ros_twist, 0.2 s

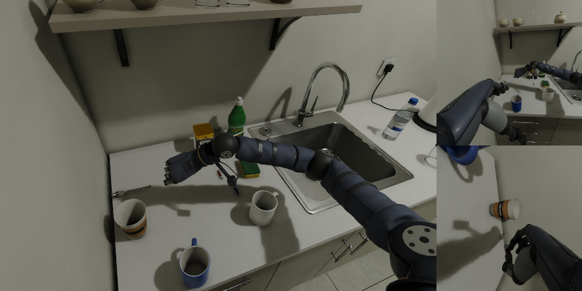R 679 -299 125, 61 -26 -75, 39 92 1, 0, tips 17 35 106, 19 56 107, 6 44 67, -10 42 60, -22 40 54. L 312 102 338, -5 -63 -77, -89 38 -25, 96, tips 15 12 123, 21 -106 124, 4 -106 125, -13 -107 122, -28 -104 102. Camera 363 110 731, 28 -68 -68, -91 -41 4

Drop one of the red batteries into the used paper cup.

right_twist: {linear: {x: 0.070, y: 0.221, z: 0.045}, angular: {x: -0.03, y: -0.08, z: 0.92}}
right_gripper: {position: 0.000}
right_thumb: {thumb_x: 0.000, thumb_y: 0.000, thumb_z: 0.000}
right_index: {index_x: 0.000, index_y: 0.000, index_z: 0.000}
right_middle: {middle_x: 0.000, middle_y: 0.000, middle_z: 0.000}
right_ring: {ring_x: 0.001, ring_y: -0.001, ring_z: 0.005}
right_little: {little_x: 0.000, little_y: 0.000, little_z: 0.000}
left_twist: {linear: {x: 0.000, y: 0.000, z: 0.000}, angular: {x: 0.00, y: 0.00, z: 0.00}}
left_gripper: {position: 0.096}
left_thumb: {thumb_x: 0.000, thumb_y: 0.000, thumb_z: 0.000}
left_index: {index_x: 0.000, index_y: 0.000, index_z: 0.000}
left_middle: {middle_x: 0.000, middle_y: 0.000, middle_z: 0.000}
left_ring: {ring_x: 0.000, ring_y: 0.000, ring_z: 0.000}
left_little: {little_x: 0.000, little_y: 0.000, little_z: 0.000}
